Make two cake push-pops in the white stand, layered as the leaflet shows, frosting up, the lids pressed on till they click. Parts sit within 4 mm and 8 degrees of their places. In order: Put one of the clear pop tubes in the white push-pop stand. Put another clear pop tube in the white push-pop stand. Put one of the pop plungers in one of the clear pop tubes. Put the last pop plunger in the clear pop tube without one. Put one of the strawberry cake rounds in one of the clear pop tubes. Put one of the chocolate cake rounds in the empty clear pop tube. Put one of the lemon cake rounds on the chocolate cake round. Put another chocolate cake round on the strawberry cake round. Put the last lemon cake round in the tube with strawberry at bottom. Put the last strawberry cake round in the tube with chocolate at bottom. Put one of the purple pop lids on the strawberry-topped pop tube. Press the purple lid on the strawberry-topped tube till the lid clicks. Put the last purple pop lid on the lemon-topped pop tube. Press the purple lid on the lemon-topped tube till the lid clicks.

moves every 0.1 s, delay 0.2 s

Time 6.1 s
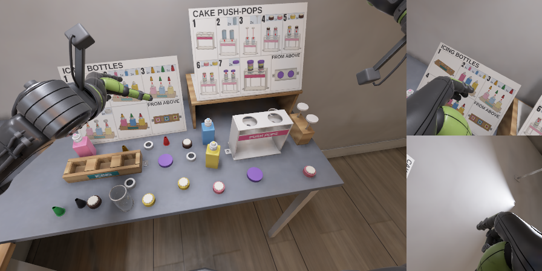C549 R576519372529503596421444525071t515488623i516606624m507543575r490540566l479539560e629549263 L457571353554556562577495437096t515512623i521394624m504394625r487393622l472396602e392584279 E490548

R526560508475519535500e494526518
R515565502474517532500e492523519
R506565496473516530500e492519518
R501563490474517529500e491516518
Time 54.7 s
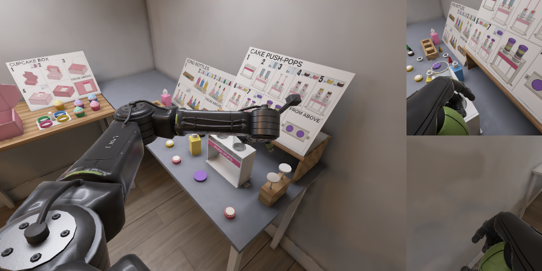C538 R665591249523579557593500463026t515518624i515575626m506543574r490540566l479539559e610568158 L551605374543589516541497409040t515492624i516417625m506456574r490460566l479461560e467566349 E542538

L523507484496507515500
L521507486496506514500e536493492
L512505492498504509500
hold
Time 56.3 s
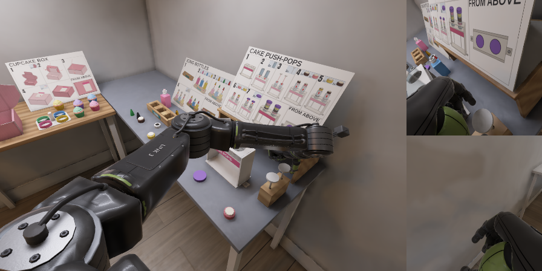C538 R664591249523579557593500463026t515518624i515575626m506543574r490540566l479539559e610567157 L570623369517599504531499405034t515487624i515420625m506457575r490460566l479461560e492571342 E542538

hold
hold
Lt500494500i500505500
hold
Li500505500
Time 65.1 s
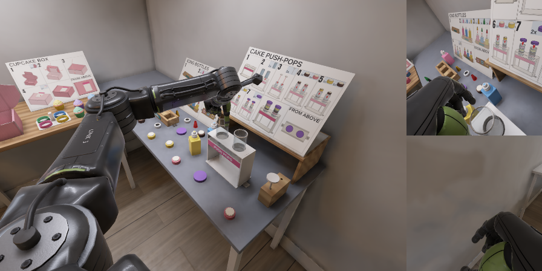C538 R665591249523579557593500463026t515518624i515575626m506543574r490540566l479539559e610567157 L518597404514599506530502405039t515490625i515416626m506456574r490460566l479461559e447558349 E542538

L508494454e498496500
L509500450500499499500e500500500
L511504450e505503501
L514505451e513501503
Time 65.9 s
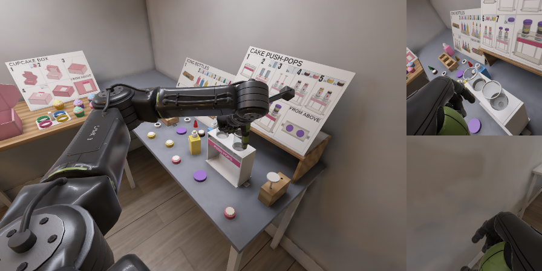C538 R665591249523579557593500463026t515518624i515575626m506543574r490540566l479539559e610567157 L531595367515599507531501405041t515492625i515415626m506456574r490460566l479461560e455556350 E542538

L538512475499500500500e543487498
L533520480499500499500e538498496
L522527487e525509497
L509529494
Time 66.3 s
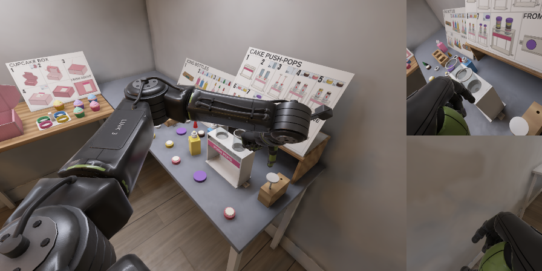C538 R664591249523579557593500463026t515518624i515575626m506543574r490540566l479539559e610567157 L547601355516599506531501405041t515492625i515415626m506456574r490460566l479461560e473552349 E542538

L501521498
L498510500
hold
hold
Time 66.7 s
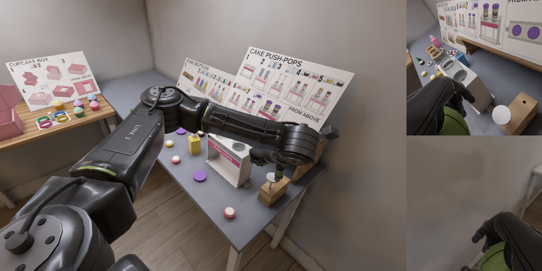C538 R664591249523579557593500463026t515518624i515575626m506543574r490540566l479539559e610567157 L550611353516599506531500405041t515492625i515415626m506456574r490460566l479461560e476556349 E542538

hold
L505506504t500498500i500501500
L511514509t500493500i500506500m500500499r500500499l500500499
L514519510t500499500i500501500m500500501r499500500l501500500
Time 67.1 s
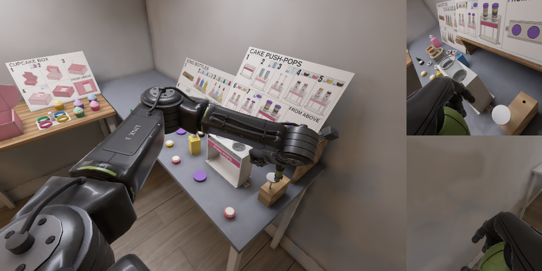C538 R665591249523579557593500463026t515518624i515575626m506543574r490540566l479539559e610567157 L551612354516599506531500405041t515492625i515415626m506456574r490460566l479461560e477557349 E542538

L513520510500500499500t500494500i500506500m500500499r500500499l500500499
L508519506t500499500i500501500m500500501r500499500l500500501
L503517503t500496499i500506499m500500499l500501500
L500515501t500501500i500499500m500500501r500500501l500500501
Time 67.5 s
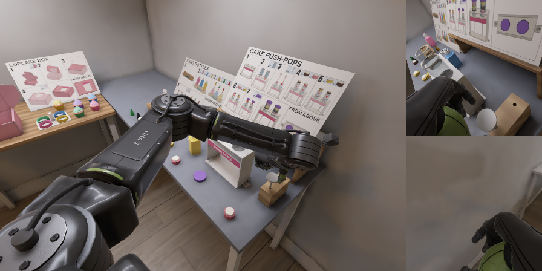C538 R664591249523579557593500463026t515518624i515575626m506543574r490540566l479539559e610567157 L556621358516599505531500405033t515486625i515420626m506456574r490460566l479461559e481561347 E542538

L499512500i500498500
L499506500
L499501500
hold
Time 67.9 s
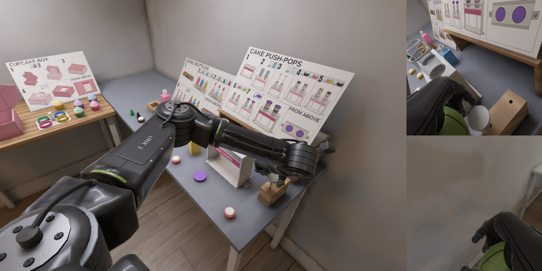C538 R664591249523579557593500463026t515518624i515575626m506543574r490540566l479539559e610567157 L557626358517598505531500405034t515487625i515420626m506456575r490460566l478461560e482565347 E542538

hold
L496499501t500495500i500505500
L495498502e498496501
Lt500495500i500505500
Lt500495500i500505500
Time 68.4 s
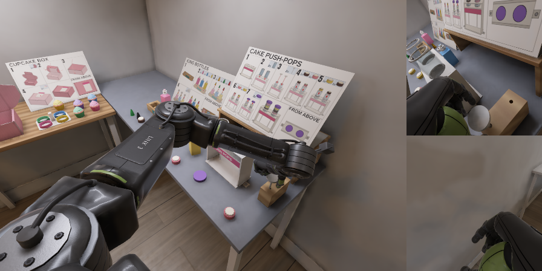C538 R664591249523579557593500463026t515518624i515575626m506543574r490540566l479539559e610567157 L556626359517598505531500405030t515484625i515423626m506456575r490460566l478461560e482564347 E542538

Li500506500
Lt500496500
Lt500495500i500506500
Lt500496499i500504499r500500499
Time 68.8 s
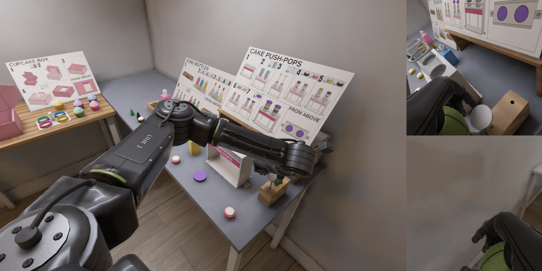C538 R664591249523579557593500463026t515518624i515575626m506543574r490540566l479539559e610567157 L556626359517598505531500405023t515480625i515428626m506456575r490460566l478461560e482563347 E542538

Lt500492498i501508498m500500497r500500498l501500498
Lt500489497i501511497r500500497l501500497
Lm500500497r500500497
Lt501488498i501511498m500500497r500500497l501500497
Lt501491499i501509499m500500497r500500497
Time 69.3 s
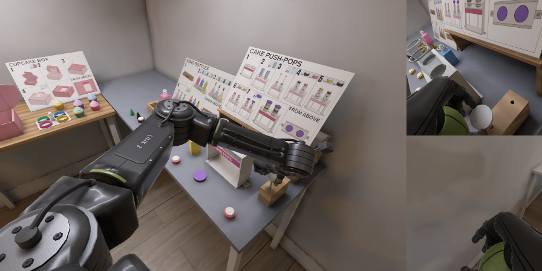C538 R664591249523579557593500463026t515518624i515575626m506543574r490540566l479539559e610567157 L556626359517598505531500405021t515479624i515430625m506456572r490460564l479461557e482563347 E542538

Lt501494499i501506499m500500497r500500497l500500498
L498498500m500500497r500500497l500500498
L498490500m500500497
L498480500m500500497r500499498l500499498
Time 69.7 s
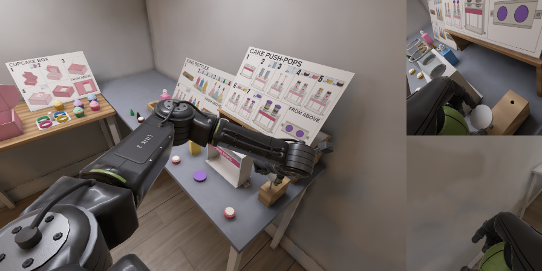C538 R664591249523579557593500463026t515518624i515575626m506543574r490540566l479539559e610567157 L556626359517598505531500405021t515479624i515429625m506456568r491460560l479461555e481563347 E542538

L499471499
L499464499
Re500501500 L498456500r499498499l500499500e498477501
L497451502e496475501
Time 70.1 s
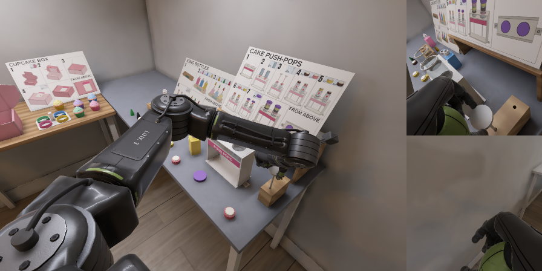C538 R664591249523579557593500463026t515518624i515575626m506543574r490540566l479539559e610567157 L556614358517598505531500405021t515479624i515429625m506456565r491459558l479460553e481559348 E542538

L492449504e491475501
L485451508e486476501
L476456513
L469460518
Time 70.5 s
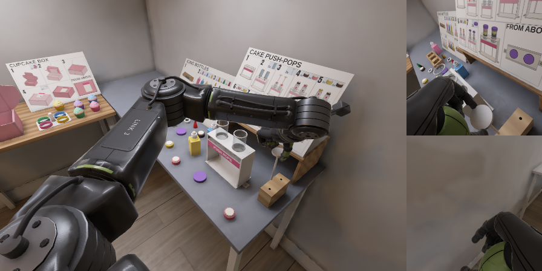C538 R664591249522579557593500463026t515518624i515575626m506543574r490540566l479539559e610568157 L553593360517598505531500405021t515479624i515429625m506456565r490458558l478459553e476548348 E542538

L464466521
L462470522
L463472522
L465474520500501500500e469491497
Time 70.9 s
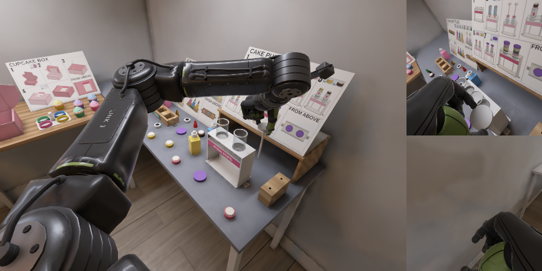C538 R664591249523579557593500463026t515518624i515575626m506543574r490540566l479539559e610567157 L539578369517598505531500405021t515479624i515429625m506456565r490458558l478459553e462542349 E542538

L469478517
L476482513
L486490507
L495496502
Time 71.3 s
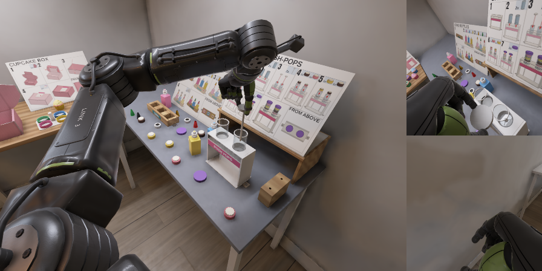C538 R665591249523579557593500463026t515518624i515575626m506543574r490540566l479539559e610568157 L526568377517598505530500405021t515479624i515429625m506456565r490458558l478459553e451540348 E542538

L499499500500500501500
hold
hold
L507499509499500501500
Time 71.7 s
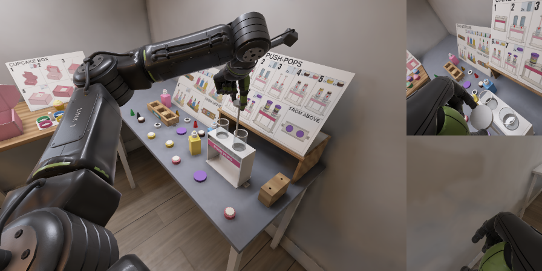C538 R665591249523579557593500463026t515518624i515575626m506543574r490540566l479539559e610568157 L525567378516599505530500405021t515479624i515429625m506456565r490458558l478459553e450540348 E542538

L514501518497500503500
L518510523496500504500
L517520522497500503500t501491499i501508499l500500499
L510531513t501490498i501509498m500499499r500499499
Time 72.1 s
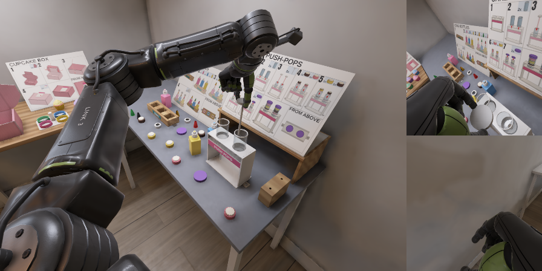C538 R665591249523579557593500463026t515518624i515575626m506543574r490540566l479539559e610568158 L530569384512599501530497405021t515479624i515429625m506456565r490458558l478459553e458540348 E542538

L502537504500500500500t501488498i501511498m500499498e500512502
L498535500t501491499i501510498r500499498l500499499
L497528499t501494499i501506499r500500499
L498521499m500500501l501500500
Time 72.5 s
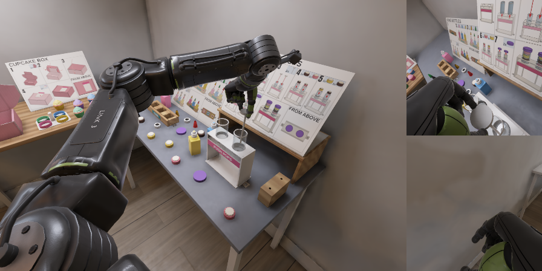C538 R664591249523579557593500463026t515518624i515575626m506543574r490540566l479539559e610567157 L533584388511599499530496405021t515478624i515430625m506455564r490457557l478459552e459544349 E542538

L500515499r500501501
L500511500l501501501
L499510500
L498511499
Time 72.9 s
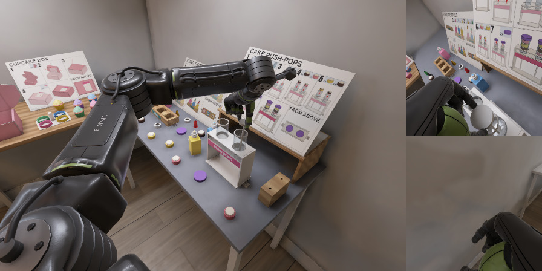C538 R665591249523579557593500463026t515518624i515575626m506543574r490540566l479539559e610567157 L533592388511599500530496405022t516479624i515429625m506455564r490458557l479459552e459548350 E542538

L498511499
L499510500t499495499i500505499
L499508500t499496499i500504499
L499505500t499500501i499501501m500501510r500502509l500502507
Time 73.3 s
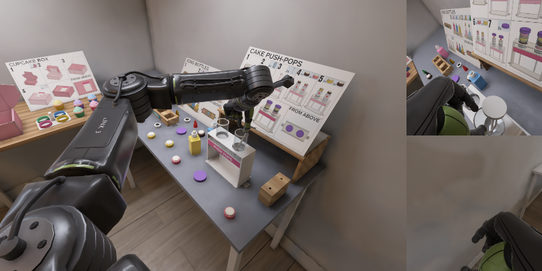C538 R665591249523579557593500463026t515518624i515575626m506543574r490540566l479539559e610567157 L533597388511599500530496405013t516473623i516435624m506455564r490458557l479459552e459550350 E542538

Lt499500501
Lt500500501i500500501
Lt500497501i500504501r500500502
Lt500496500i500505500
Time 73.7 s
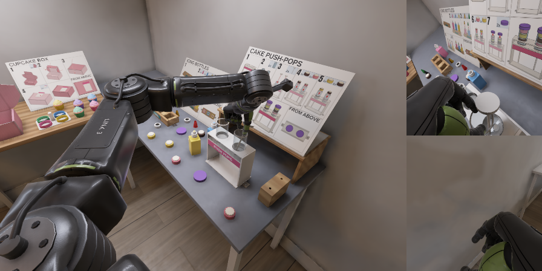C538 R665591249523579557593500463026t515518624i515575626m506543574r490540566l479539559e610567157 L533598388511599500530496405011t515472624i515436625m507456574r490460566l478461559e459551350 E542538

Lt500496500i500505500
Lt500495500i501507500
hold
Lt500496500i501506500
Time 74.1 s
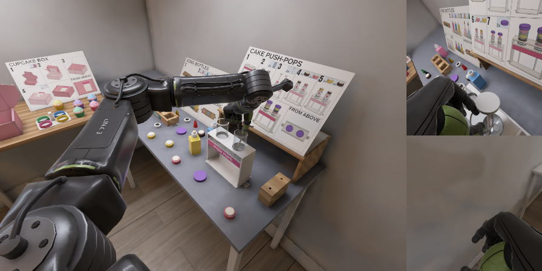C538 R665591249523579557593500463026t515518624i515575626m506543574r490540566l479539559e610567157 L533598388511599500530496405003t515467624i516442626m506456574r490460566l478461559e459551350 E542538

Lt499500500i500503500
Lt500513500i499483499
Lt500525500i499471500
Lt500523500i499472499
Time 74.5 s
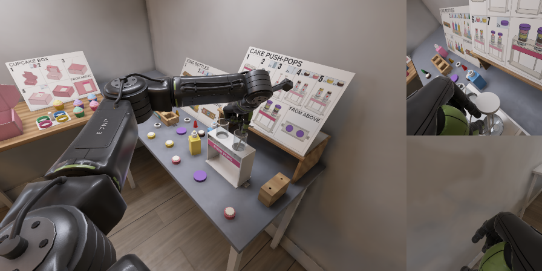C538 R665591249523579557593500463026t515518624i515575626m506543574r490540566l479539559e610567157 L533598388511599500530496405002t515467624i516445626m506456574r490460566l478461559e459551350 E542538

hold
Li500494499
hold
hold
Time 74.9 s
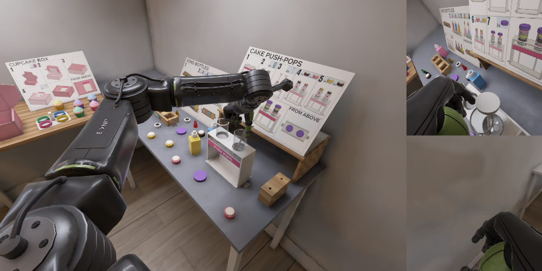C538 R665591249523579557593500463026t515518624i515575626m506543574r490540566l479539559e610567157 L533598388511599500530496405038t515489624i515417625m506456574r490460566l478461559e459551350 E542538

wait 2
L498496499500496500500
L498493499501492501500
L500491500501489501500
L503492501501487501500
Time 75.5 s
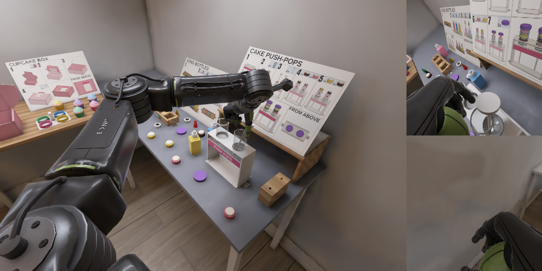C538 R665591249523579557593500463026t515518624i515575626m506543574r490540566l479539559e610567157 L533597388511599500534496406039t515490624i515416625m506456574r490460566l478461559e460550350 E542538

L505494503501486502500
L507496505502487502500
L508498506501490501500
L507500506501494500500
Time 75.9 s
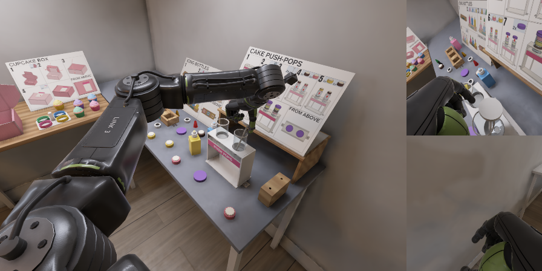C538 R665591249523579557593500463026t515518624i515575626m506543574r490540566l479539559e610568157 L535594389508600504551499414039t515490624i515416625m506456574r490460566l478461559e469549349 E542538

L506501506
L505501505500499500500
hold
L500499500
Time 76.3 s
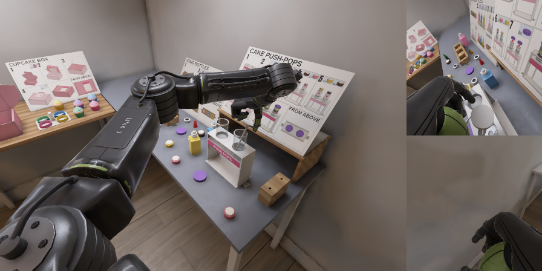C538 R664591249523579557593500463026t515518624i515575626m506543574r490540566l479539559e610567157 L538595392507600505558500419039t515490624i515416625m506456574r490460566l478461559e475550349 E542538

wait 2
Lt501493500i500505500
hold
Lt500494500i500505500
Lt500496500i500505500
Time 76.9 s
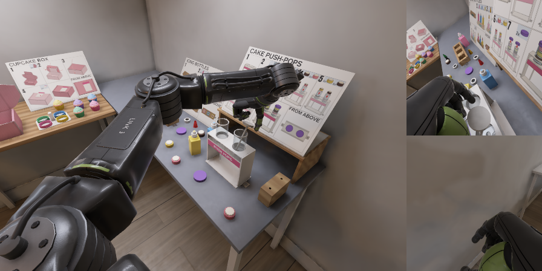C538 R664591249523579557593500463026t515518624i515575626m506543574r490540566l479539559e610567157 L539595392507600505558500419035t515487624i515418625m506456574r490460566l478461559e475550349 E542538

Li500505500
Lt500497500i500505500
Lt500496500i500505500
Lt500496500i500505500
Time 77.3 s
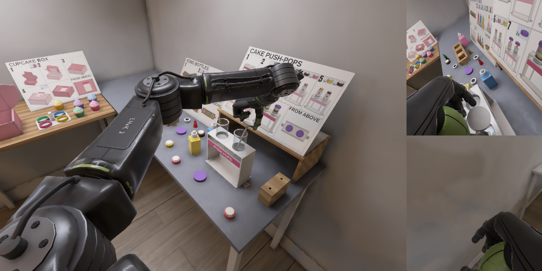C538 R664591249523579557593500463026t515518624i515575626m506543574r490540566l479539559e610567157 L539595392507600505558500419027t515482624i515425625m506456574r490460566l478461559e475550349 E542538

Lt500496500i500505500
Li500503499
Lt501491498i501508498m500500497r500500498l501500498
Lt501486497i502513497r500500497
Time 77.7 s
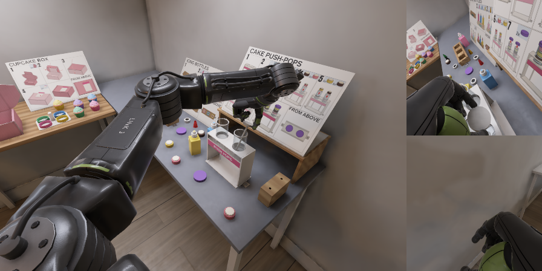C538 R664591249523579557593500463026t515518624i515575626m506543574r490540566l479539559e610567157 L539595392507600505558500419023t515480625i515428626m506456574r490460566l478461559e475550349 E542538

Lm500500497l501499497
Lt500486497i501515497m500500497r500500497
Lm500500497r500500497l501500498
Lt501486497m500500497l500500498
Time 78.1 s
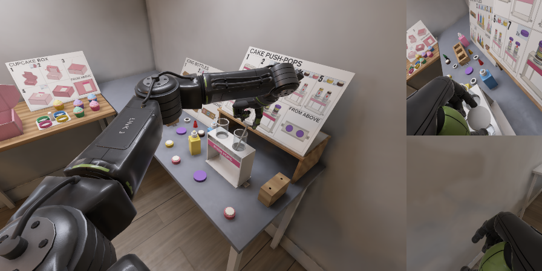C538 R664591249523579557593500463026t515518624i515575626m506543574r490540566l479539559e610567157 L539595392507600505558500419021t515479624i516428625m507456571r490460563l479460556e475550349 E542538

Lm500500497r500500497l500500498
L498497499501500499500
L496493498503500496500m500500497r500499497l500499498
L493490497505500493500
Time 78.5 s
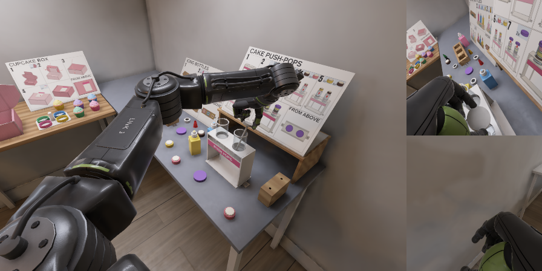C538 R664591249523579557593500463026t515518624i515575626m506543574r490540566l479539559e610567157 L539595392508600506558500419021t515479624i515429625m507456567r490460560l479460554e475550349 E542538

L490489494507501490500m500500497r500499498l500499498
L488490492509501487500e467498502
L487492492510500486500e467501501
L487494492510500485500m500499499r499499499l500499499e469506500
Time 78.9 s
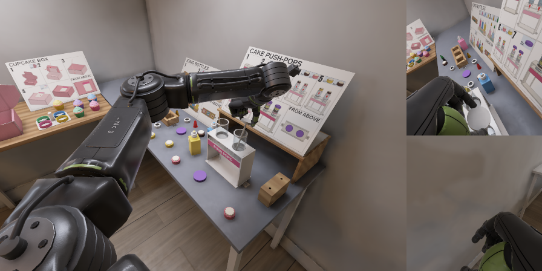C538 R664591249523579557593500463026t515518624i515575626m506543574r490540566l479539559e610567157 L536590390522596516558500418021t515479624i515429625m507456564r490459557l478459552e464549350 E542538

L488496492510500485500e469506498
Re501502502 L491498494507500489500e477505499
L495499496503500495500t500486497r500499499
hold
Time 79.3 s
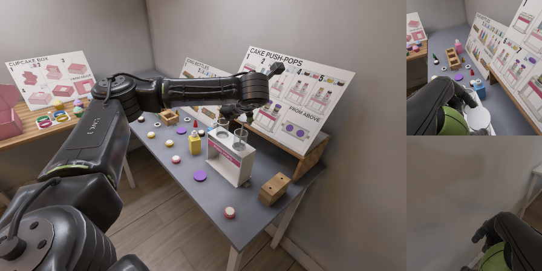C538 R664590249522579557593501463026t515518624i515575626m506543574r490540566l479539559e610568158 L533588388540587529558500419022t515478624i515429625m507455563r490458557l478458551e451551349 E542538

hold
hold
L498502500
L497506501
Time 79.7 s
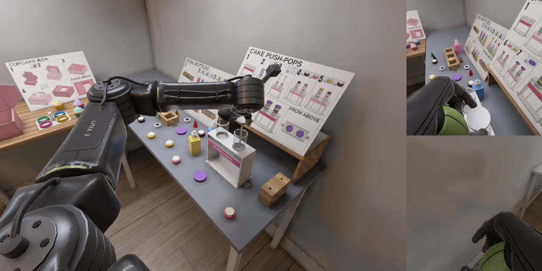C538 R665591249523579557593500463026t515518624i515575626m506543574r490540566l479539559e610568157 L532589387541586529558500419022t515478624i515429625m507455563r490458556l478458551e450552349 E542538

L497509501
L498509500
L499509500
L499509499
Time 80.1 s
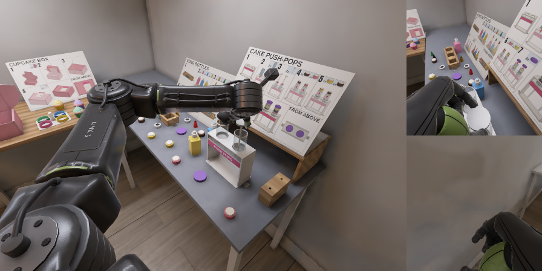C538 R665591249523579557593500463026t515518624i515575626m506543574r490540566l479539559e610568157 L532592388541586529558500419022t515478624i515429625m507455563r490458556l478458551e450553349 E542538

L499509499
L499509499
L499509500
L499508500
